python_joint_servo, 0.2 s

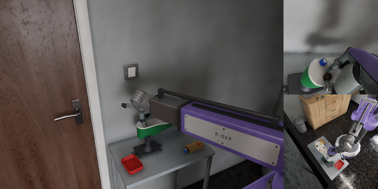R joints -18 85 120 -35 -71 71, 707 117 205, -1 0 -100, 70 -72 0, 0, tips 13 33 121, 20 64 123, 7 32 71, -8 28 66, -16 31 56. Torso joints 694. Base. Camera -53 488 755, 83 -39 -41, -43 -90 -2
arm.servo_j([-0.315, 1.490, 0.120, -0.607, -1.241, 1.244])
arm.gripper.move(0.000)
arm.move_thumb(0.013, 0.033, 0.121)
arm.move_index(0.020, 0.064, 0.123)
arm.move_middle(0.007, 0.032, 0.071)
arm.move_ring(-0.008, 0.028, 0.066)
arm.move_little(-0.016, 0.031, 0.056)
torso.move(0.694)
base.move(0.000, 0.000, 0.000)

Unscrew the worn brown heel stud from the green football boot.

arm.servo_j([-0.316, 1.500, 0.119, -0.605, -1.250, 1.238])
arm.move_thumb(0.012, 0.034, 0.120)
arm.move_index(0.020, 0.063, 0.122)
arm.move_middle(0.007, 0.031, 0.071)
arm.move_little(-0.016, 0.031, 0.057)
